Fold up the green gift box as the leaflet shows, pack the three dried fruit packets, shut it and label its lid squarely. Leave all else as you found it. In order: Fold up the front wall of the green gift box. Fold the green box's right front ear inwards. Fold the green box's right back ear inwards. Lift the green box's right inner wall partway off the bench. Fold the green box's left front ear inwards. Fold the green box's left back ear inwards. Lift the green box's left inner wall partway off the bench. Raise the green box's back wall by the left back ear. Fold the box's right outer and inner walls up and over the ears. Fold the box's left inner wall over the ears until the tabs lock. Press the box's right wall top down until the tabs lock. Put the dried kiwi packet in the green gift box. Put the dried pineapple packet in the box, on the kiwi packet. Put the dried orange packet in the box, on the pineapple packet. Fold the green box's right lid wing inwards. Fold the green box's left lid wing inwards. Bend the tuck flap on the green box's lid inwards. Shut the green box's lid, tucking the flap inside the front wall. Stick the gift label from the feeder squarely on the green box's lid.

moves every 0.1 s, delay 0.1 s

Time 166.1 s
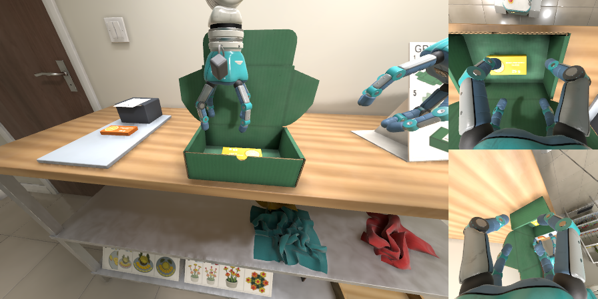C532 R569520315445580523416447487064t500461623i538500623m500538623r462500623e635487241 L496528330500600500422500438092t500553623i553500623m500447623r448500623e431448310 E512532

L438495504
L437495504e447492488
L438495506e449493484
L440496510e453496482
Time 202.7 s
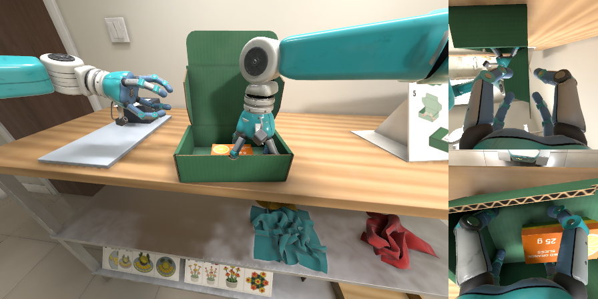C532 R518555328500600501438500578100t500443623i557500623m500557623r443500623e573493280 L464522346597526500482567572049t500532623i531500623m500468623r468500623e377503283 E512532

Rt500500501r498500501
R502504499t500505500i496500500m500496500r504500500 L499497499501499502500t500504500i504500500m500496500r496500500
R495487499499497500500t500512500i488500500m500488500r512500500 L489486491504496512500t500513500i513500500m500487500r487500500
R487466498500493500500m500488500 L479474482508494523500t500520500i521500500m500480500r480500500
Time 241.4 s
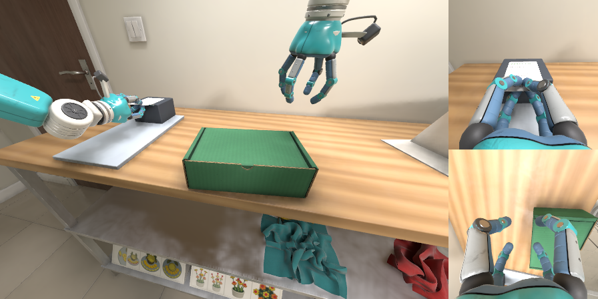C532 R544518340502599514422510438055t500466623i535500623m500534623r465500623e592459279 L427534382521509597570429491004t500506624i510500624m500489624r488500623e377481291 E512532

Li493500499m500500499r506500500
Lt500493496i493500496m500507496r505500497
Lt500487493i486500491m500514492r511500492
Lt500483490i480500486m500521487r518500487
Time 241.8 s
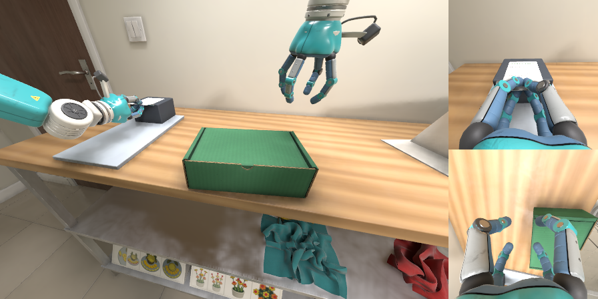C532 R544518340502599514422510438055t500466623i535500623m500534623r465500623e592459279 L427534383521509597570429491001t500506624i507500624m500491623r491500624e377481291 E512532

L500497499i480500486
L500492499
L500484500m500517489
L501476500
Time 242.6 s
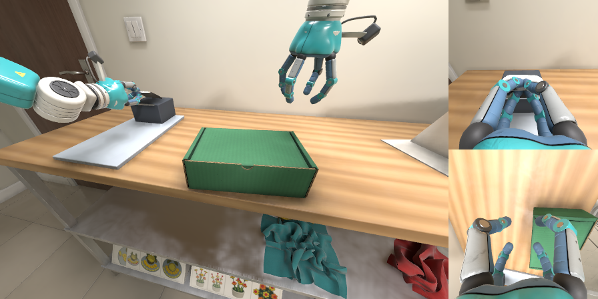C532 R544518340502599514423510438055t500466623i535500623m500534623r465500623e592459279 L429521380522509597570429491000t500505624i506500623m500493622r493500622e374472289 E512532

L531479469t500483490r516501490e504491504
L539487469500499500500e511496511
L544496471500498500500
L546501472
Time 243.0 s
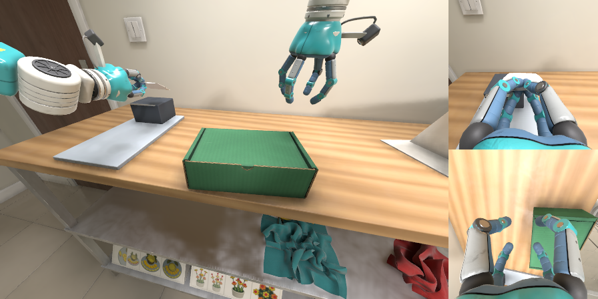C532 R544518340502599514423510438055t500466623i535500623m500534623r465500623e592459279 L442515369520509598570429492000t500505624i506500623m500493622r493500622e376470291 E512532

L547501472500498500500
L547500471
L547500471501498500500t500483489m501516490r516501490
L547500471501498500500e543521521
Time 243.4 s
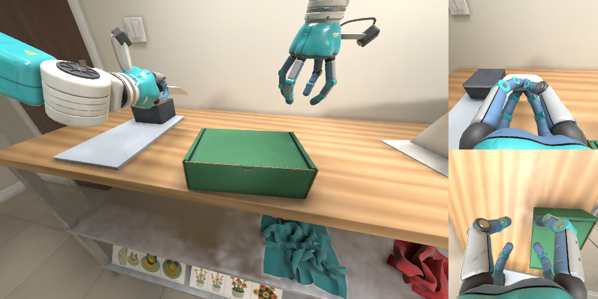C532 R544518340502599514422510438055t500466623i535500623m500534623r465500623e592459279 L462516356518509598571430494000t500505624i506500623m500493622r493500622e388477300 E512532

L547501471500498500500e548520519
L547500472
L547500472500498500500
L547500471501498500500t500482488m501516490r515501490
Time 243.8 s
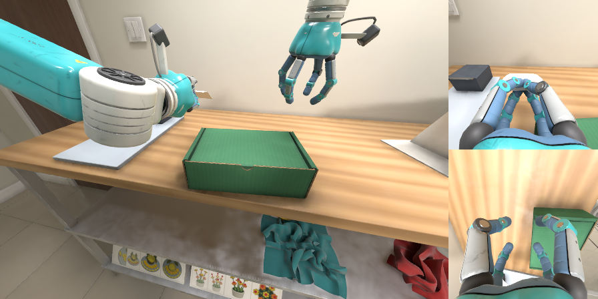C532 R544518340502599514422510438055t500466623i535500623m500534623r465500623e592459279 L485516342514509599571430496000t500505624i506500623m500493622r493500622e414489309 E512532

L547500471501498500500m501516490r515501490
L547500472m501516490r515501490
L547501471500499500500m501516490r515501490e553523490
L547501471500498500500m501516491r515501491e546540478
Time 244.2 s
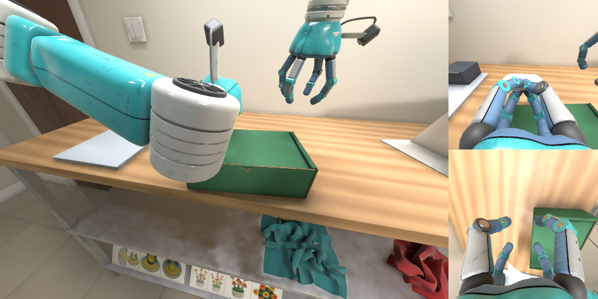C532 R544518340502599514422510438055t500466623i535500623m500534623r465500623e592459279 L506517330512508599571430497000t500505624i506500623m500493622r493500622e438498307 E512532

L543500473m501516491r515501491e539545471
L526499483m501516491r515501491e523527480
L508499493501500500500m501516490r515502490e508508494
L500499499m501516490r515502490
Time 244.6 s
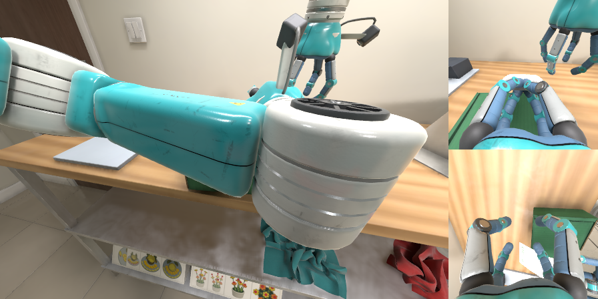C532 R544518340502599514423510438055t500466623i535500623m500534623r465500623e592459279 L520518321510509599571430499000t500505624i506500623m500493623r493500622e449510300 E512532

Lm501516490r515502490
Lm501516491r515502491
Lm501515491r515502491
Lm501515491r515502491 B496500500
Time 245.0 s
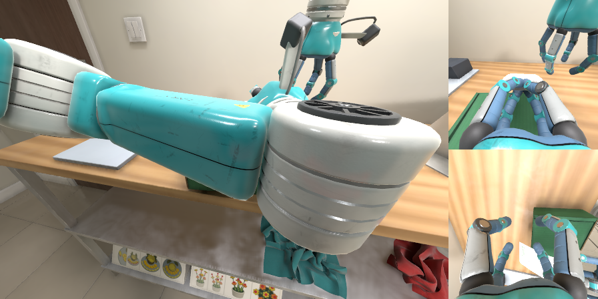C532 R544518340502599514422510438055t500466623i535500623m500534623r465500623e592459279 L520518321509508599571430499000t500505624i506500623m500493623r493500622e449510300 E512532

Lt500481487m501515490r515502490 B484500500
Lm501515490r515502490 B472500500
Lm501515491r515502491 B468500500
Lm501515491r515502491 B475500500
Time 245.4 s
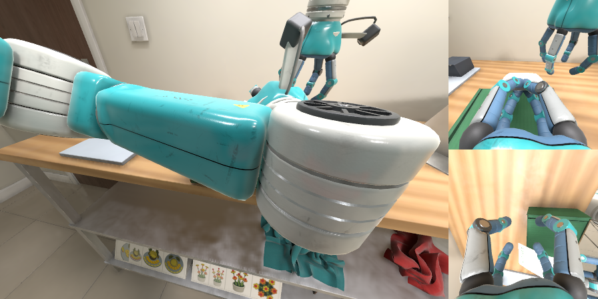C532 R544518340502599514423510438055t500466623i535500623m500534623r465500623e592459278 L520518321510508599571430499000t500505624i506500623m500493623r493500622e449510298 E512532

Lm501515491r515502491 B488500500
Lm501515491r515502491
Lm501515491r515502491
Lm501515491r515502491
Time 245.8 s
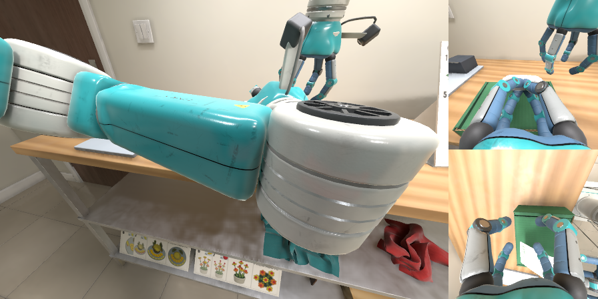C532 R544518340502599514422510438055t500466623i535500623m500534623r465500623e592459278 L520518321510509599571430499000t500505624i506500623m500493623r493500622e449510299 E512532

Lm501515491r515502491
Lm501515491r515502491
Lm501515491r515502491
Lm501515491r515502491
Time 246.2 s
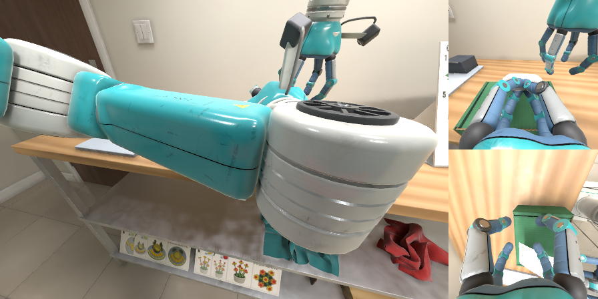C532 R544518340502599514422510438055t500466623i535500623m500534623r465500623e592459279 L520518321510508599571430499000t500505624i506500623m500493623r493500622e449510299 E512532

Lm502515491r515502491
Lm502515491r515502491
L500501499t501481486m502515491r515502491
L500509497499500500500m502515491r515502491e498512493
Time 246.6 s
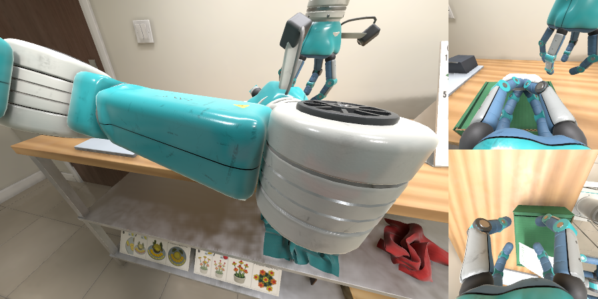C532 R544518340502599514423510438055t500466623i535500623m500534623r465500623e592459279 L520518321510508599571430499000t500505624i506500623m500493623r493500622e449510299 E512532

L500516495498501500500m502515491r515502491e495521487
L500519494497501500500m502514492r515503491e494524485
L500520495495500500500m502514492r515503491e495522485
L501520497489500501500m502514492r514503491e496517488
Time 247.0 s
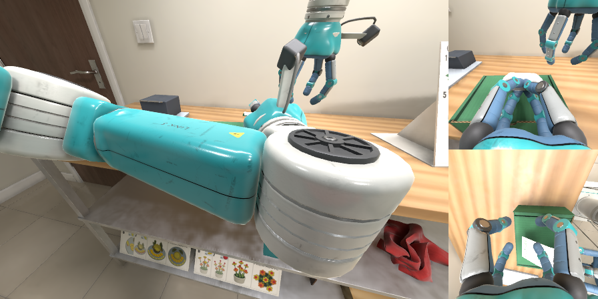C532 R544518340502599514422510438055t500466623i535500623m500534623r465500623e592459279 L520526320510512599571430501000t500505623i506500623m500493623r493500622e447520294 E512532

L500517499485500502500m502514492r514503491
L500509499490500501500m502514492r514503491
Lm502514492r514503491
Lm502514492r514503491
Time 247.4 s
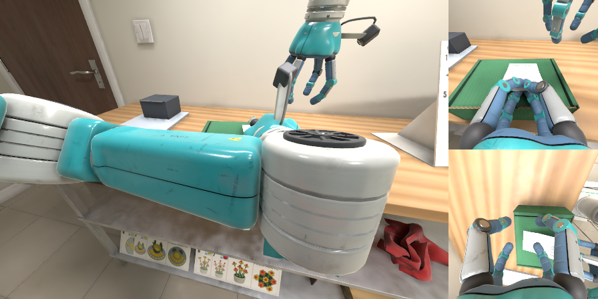C532 R544518340502599514423510438055t500466623i535500623m500534623r465500623e592459279 L520532319510528596572432512000t500505623i506500623m500493623r493500622e447522292 E512532

Lm502514492r514503492
R496500501 Lm502514492r514503492
R480504508503500500500 L499499501498500500500m502514492r514503492
R464507514505500500500 L499499503496500500500m502514492r514503491
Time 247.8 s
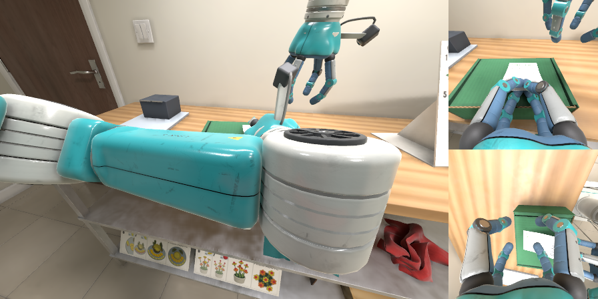C532 R542518341502599515422511438055t500466623i535500623m500534623r465500623e589460280 L520532319510528596572432512000t500505623i506500623m500493623r493500622e446522292 E512532

R457508517506500499500 L499499504495499501500m502514492r514503491
R461509516506500499500 L499498504496499501500m502514492r514503491
R473512510504500500500 Lm502514492r514503492
R484515504502500500500 Lm502514492r514503492
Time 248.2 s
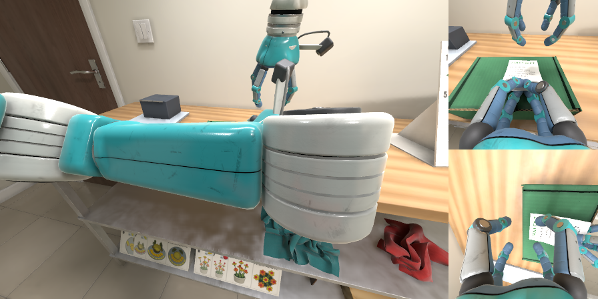C532 R526523348503597523423516439055t500466623i535500623m500534623r465500623e573464284 L520532321508534594573434517000t500505623i506500623m500493623r493500622e446522292 E512532

R493519501 Lt501480487m502514492r514503492
R498521498501500500500 Lm502514492r514503492
R500518498e500507500 Lm502514492r514503491
R500513498 Lm502514492r514503491
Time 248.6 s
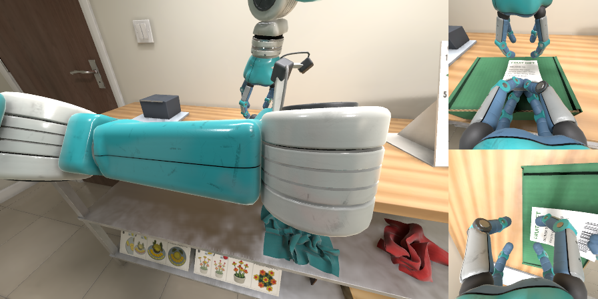C532 R523532349503597524423517439055t500466623i535500623m500534623r465500623e571469284 L520532321509534594573434517000t500505624i506500623m500493623r493500622e446522292 E512532

R499509498 Lm502514492r514503491
R500508498 Lm502514492r514503491
Lm502514492r514503491
R500504499 Lm502514492r514503491
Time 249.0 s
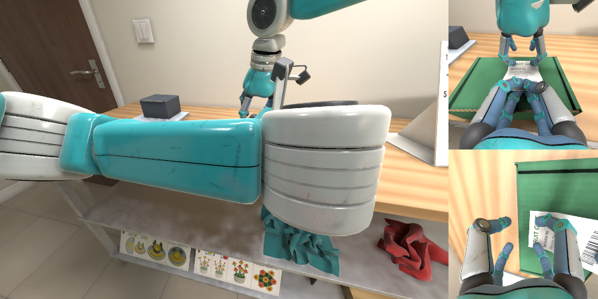C532 R523535349503597524423517439055t500466623i534500623m500534623r465500623e571470284 L520532321509534594573434517000t500505624i506500623m500493623r493500622e446522292 E512532

Lm502514492r514503491
Rm500501501 Lm502514492r514503492
Lt500486491i486500492m501510495r510502495
Ri501500501 Lt500496498i496500498m500503499r503501499
Rm500502501 Lt500501500i501500500m500499500r499500500
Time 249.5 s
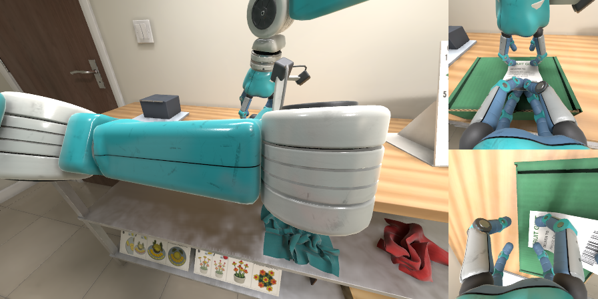C532 R523535349503597524423517439055t500466623i534500623m500534622r465500623e571470284 L520532321509534594573434517000t500505624i507500624m500492623r492500623e446522292 E512532

Lt500502500i502500500m500498500r498500500
Ri502500501 Lt500503499i503500499m500497499r496500499
Rm500502502 Lt500504499i503500499m500496499r495500499
Rm500503502 Lt500510499i506500499m500491499r489500500
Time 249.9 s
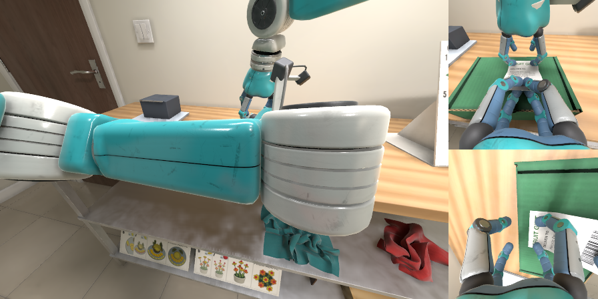C532 R523535348503597524423517439055t500466623i534500623m500534623r465500623e571470284 L520532322508534594573434517006t500509624i510500623m500489623r490500622e446522292 E512532

Lt500507499i505500500m500492500r487500501
Lt500504500m500496501r487500502
Lm500500501r488500502
Rm500503501 Lr492500502
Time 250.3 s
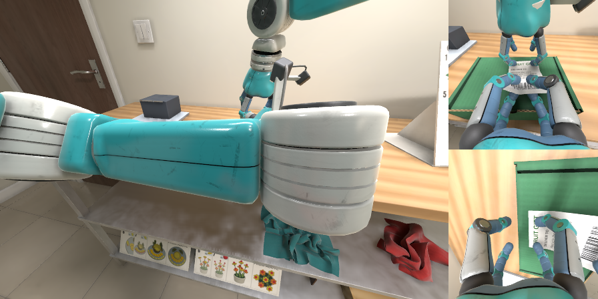C532 R523535348502597524423517439055t500466623i533500623m500534623r465500623e571470284 L520532321508534594573434517020t500516623i515500623m500482623r480500622e446522292 E512532

Ri503500501 Lr494500502
Rm500504501 Lm500502500
Ri504500501 Lr496500502
Lr499500501
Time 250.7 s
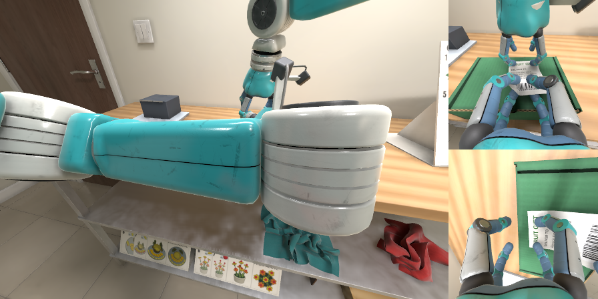C532 R523535348502597524423517439055t500466623i533500623m500534623r465500623e571470284 L520532321509534594573434517020t500516623i515500623m500483624r476500624e446522292 E512532

L500499498m500503499
L500499492r501500500
Ri505500501 L499498484502500500500r502500500
Rm500504501 L498500473504500499500m500505497r502500500
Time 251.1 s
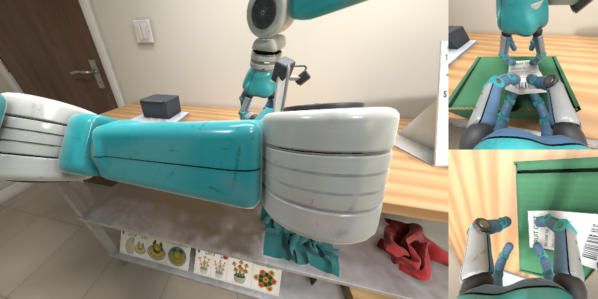C532 R522535348502597523423517439056t500466623i535500623m500535623r465500623e570470284 L520532319509533594573433516021t500516623i515500623m500481625r478500624e447522291 E512532

L497502467505501499500m500506496r502500500e503514486
R502504500 L498505470506501500500m500507496r502500500e501519480
Ri501500501m500500501 L498510477506500500500m500505497r501500500e499521478
L499518488505500499500m500502499r504500499e494522477
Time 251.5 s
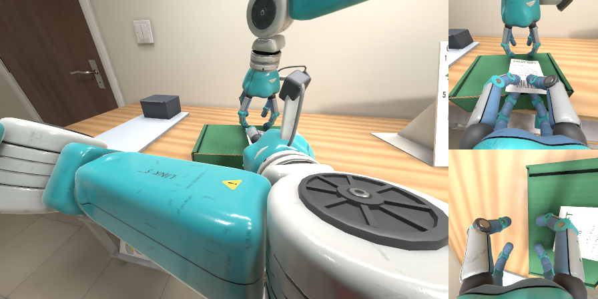C532 R522535348502597524423517439058t500466623i536500623m500537623r465500623e571470284 L519535307510525596572432510015t500516623i515500623m500487622r480500624e447530284 E512532

Rm500499501 L500525497505500500500r504500499e490523475
Ri501500501 L500525502505500500500m500499500e490519477
L500522503504501500500m500498501e492514482
Ri500500501m500498500 L499518510m500497502
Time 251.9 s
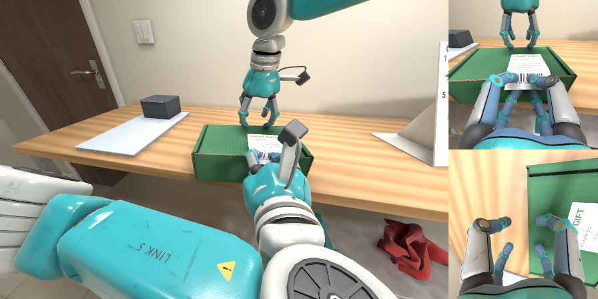C532 R523535349502597524423517439057t500466623i535500623m500536624r465500623e571470285 L520542307511515598571429503019t500520625i522500625m500487621r484500623e444538276 E512532

R501505499 L499515516t500495498i492500498m500497502
R501504493 L500507516t500494497i492500497m500500501r502500499
R499503482i504500501 Lt500499499i498500500m500499500r501500500
R498503477 Li501500501m500499500
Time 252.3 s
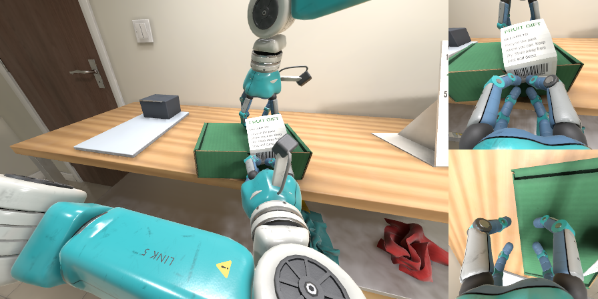C532 R523535346503597524423517439053t500466623i531500623m500532623r465500623e572470284 L519546310511517598572431504016t500515622i513500622m500485623r485500623e443538275 E512532

R498502478i507500501m500503501 Lt500501501
R499502479i507500501 Li503500501
R498502478i507500501m500504501 Li504500502
R499502478i507500501 Lt500502501
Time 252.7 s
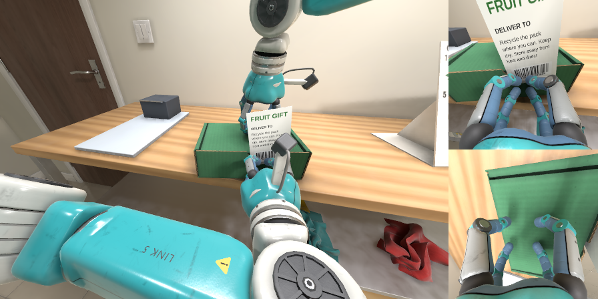C532 R521536336503597525423518439054t500466623i533500623m500533623r465500623e578468283 L519546310511517598572431504016t500515622i513500622m500484623r485500623e443538275 E512532

R499502478m500504501 Li505500502
R499501479i506500501 Lt500502501
R498501481499500500500e505495499 Lt500502502i506500503
R499501488m500503500
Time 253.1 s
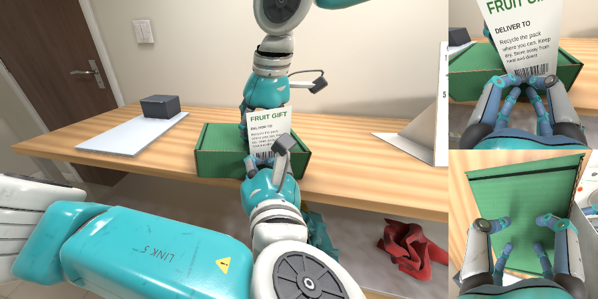C532 R521536328503597524423517439056t500466623i536500623m500535624r465500623e582466283 L519546310511517598572431504017t500515623i514500622m500484623r485500623e443538275 E512532

Rm500503500 Lt500502501
Ri503500501m500502500 Lt500501500i505500502
hold
Ri502500501 Lt500499499
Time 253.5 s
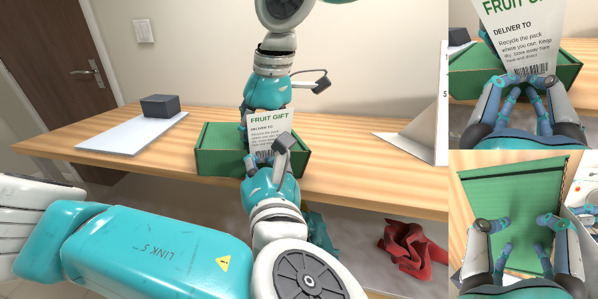C532 R520535327503597524423517439057t500466623i536500623m500536624r465500623e582465283 L519546310511517598572431504019t500517624i515500623m500484623r485500623e443537275 E512532

Rm500501500
Rm500500499
Ri502500500
Ri501500500m500499500
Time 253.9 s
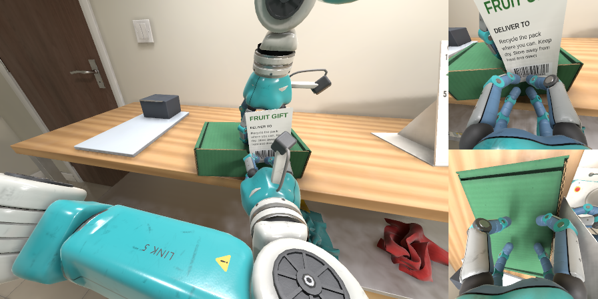C532 R521535327503597524423517439057t500466623i536500623m500536623r465500623e582465283 L519546310511517598572431504018t500516623i516500624m500484623r485500623e443537275 E512532

Rm500499500 Li504500501
hold
Rm500499500 Li502500501
L500499500
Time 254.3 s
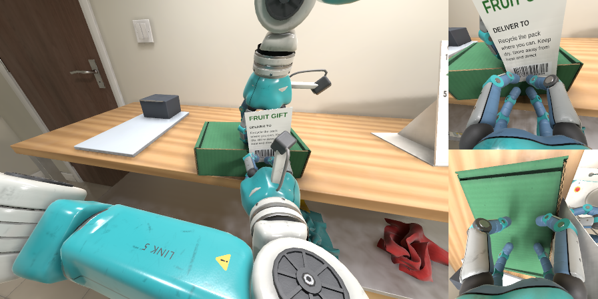C532 R521536327503597524423517439057t500466623i535500623m500536623r465500623e582465283 L519546310511517598572431505018t500516623i517500624m500484623r485500623e443537275 E512532

Ri501500501
Rt500503500i498500500m500497500r503500500 Li502500500
Rt500504500i496500500m500495500r504500500 Li501500500
Rt500504500i495500500r504500500 L500499501
Rt500504500m500496500r504500500 L500499501
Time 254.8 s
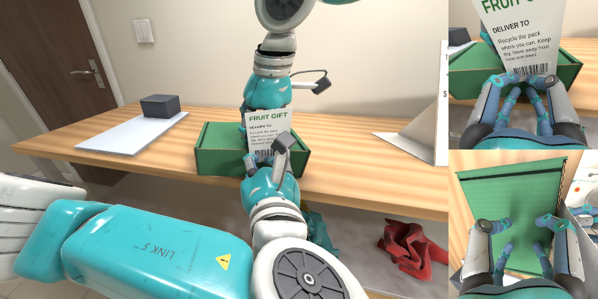C532 R521536327503597524423517439049t500469623i533500623m500531623r469500623e582465283 L519546310511517598572431505018t500516623i517500623m500484623r485500623e443537275 E512532

Rt500504500i496500500m500496500r504500500 L500499501i500500501
Ri496500500m500496500r504500500 L500499501i499500500
R500497500t500502499i496500499m500496499r504500499 L500499501
R500495499t500507498i490500497m500490497r510500497
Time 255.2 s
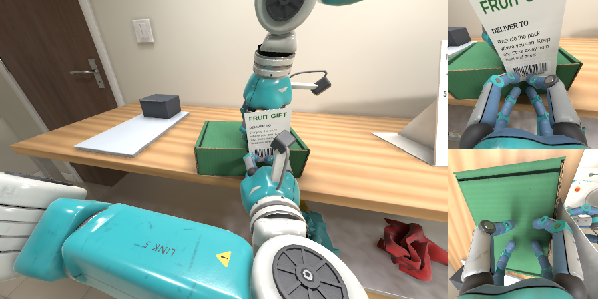C532 R521536327503597524423517439040t500473623i528500623m500527623r473500623e582465283 L519546311510517598572431505018t500516623i516500623m500484623r485500623e443537276 E512532

R500493500500500501500t500510497i485500495m500485495r514500495
R504489506497499506500i488500496m500488496 L500499500
R510484513494497512500t500494502i506500503m500507503r493500503
R519484512493496519500 L500499501
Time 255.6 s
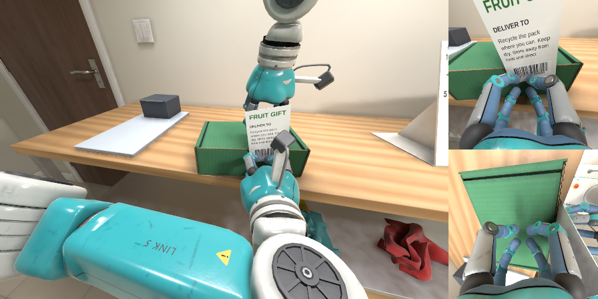C532 R522531329493598519423507437022t500481621i517500620m500516620r483500619e587466281 L519546311511517598572431505018t500516623i516500623m500484623r485500623e443537276 E512532

R525487505495496525500
R531490500496495530500
R533491497497495533500
R533493492498496534500 L500498500
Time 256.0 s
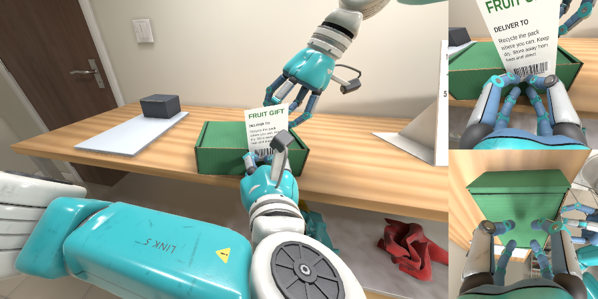C532 R534527330451587511432470432040t500473623i526500623m500526623r474500623e609477271 L519546311511517598572431505018t500516623i516500623m500484623r485500623e443537276 E512532

R530495486498496534500
R526498478498497534500e531543460
R521501473499498534500e524544458 L500499500
R512501474500498527500
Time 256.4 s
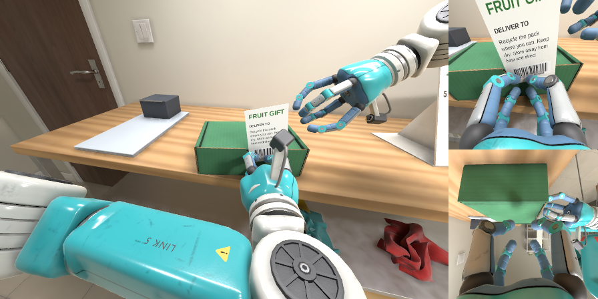C532 R545526321415552506459440431040t500473623i526500623m500526623r474500623e623495254 L519546312511517598572431505018t500516623i516500623m500484623r485500623e443537276 E512532

R502501479500498519500 L500499500
R491500483500499513500
R486500486500500508500
R489499491500500504500
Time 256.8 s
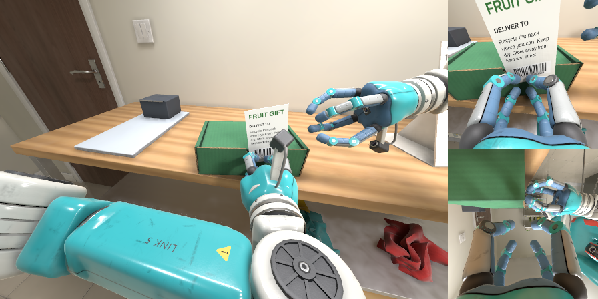C532 R543526314405532506473433430040t500473623i526500623m500526623r474500623e625505246 L519546312511517598572431505018t500516623i516500623m500484623r485500623e443537276 E512532

hold
hold
L500499500
R499499500t500503500i497500500m500496500r503500500
R492500502t500505500i495500500m500495500r505500500
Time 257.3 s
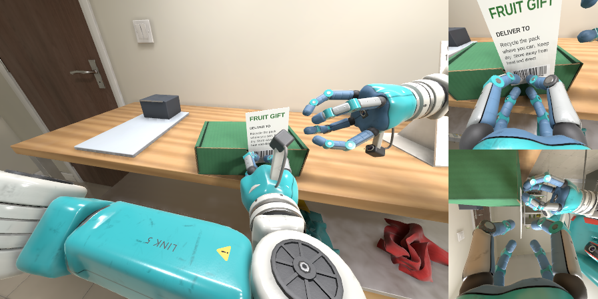C532 R541526313405531505474433430040t500473623i526500623m500526623r474500623e624506246 L519546312511517598572431505018t500516623i516500623m500484623r485500623e443537276 E512532

R485502503i495500500m500495500r505500500
R481504503t500505500i495500500m500494500r505500500
R480505502t500505500i495500500m500495500r505500500
R481505502t500505500i495500500m500494500r505500500e491502509 L500499500
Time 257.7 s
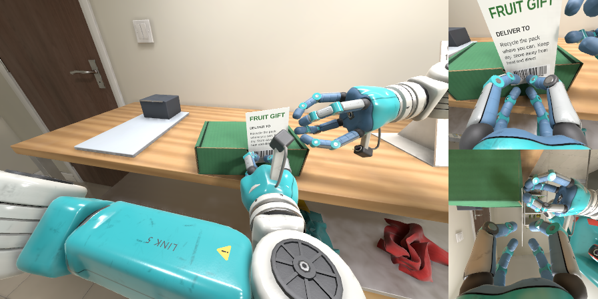C532 R535528314405531505474433431027t500479623i521500623m500520623r479500623e620508249 L519546312511517598572431505018t500516623i516500623m500484623r485500623e443537276 E512532

R481504502t500505500i495500500m500494500r505500500 L500499501
R488502500t500505500i495500500m500494500r505500500
R496500499t500505500i494500500m500494500r505500500 Li499500500
R500499499t500505500i494500500m500494500r506500500
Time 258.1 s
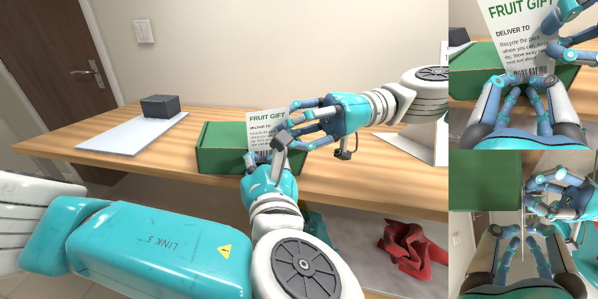C532 R529530315405531505474433430015t500486623i515500624m500514624r485500623e618509251 L520546312511517598572431505018t500516623i516500623m500484623r485500623e443537276 E512532

Rt500505500i494500499m500494499r506500499
Rt500505500i494500499m500493499r506500499 Li501500500
Rt500505500i494500500m500494500r506500500 Li501500500
Rt500505500i495500500m500498500
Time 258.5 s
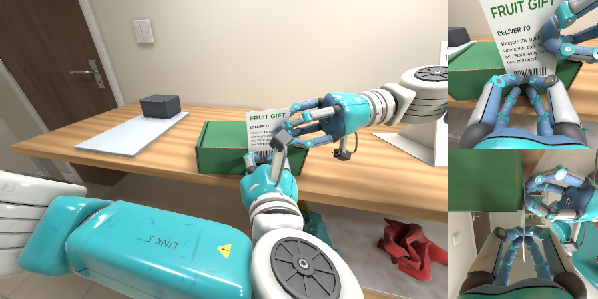C532 R529530315405531505474433430003t500491624i509500623m500508624r490500623e618509251 L520546312511517598572431505018t500516623i515500623m500484623r485500623e443537276 E512532

Rt500506499i500500499m500500499
Rt500505496i493500495m500491495r507500495
Rt500508494i487500492m500485491r512500492
Rm500486493
